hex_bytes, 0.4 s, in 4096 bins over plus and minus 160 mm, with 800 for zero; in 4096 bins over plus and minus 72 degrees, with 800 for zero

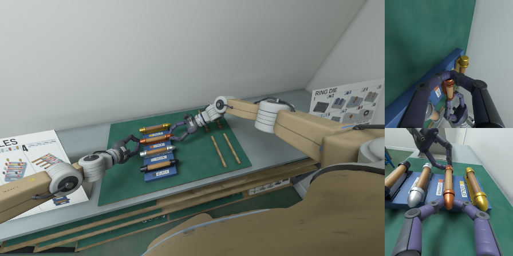R -102 542 426, -87 47 -18, -24 -7 97, 15, tips 0 -16 145, 0 15 145. L -256 544 382, 24 56 80, -16 -79 60, 0, tips 0 7 145, 0 -2 144. Base. Head -26 49. Camera 1411, 0 75 66, 100 0 0

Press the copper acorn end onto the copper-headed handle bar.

7EF7F77DF800800800CFF80067D8AD800A0F91688E7FD7C0800800800FF180086084C80078788A800800800800800
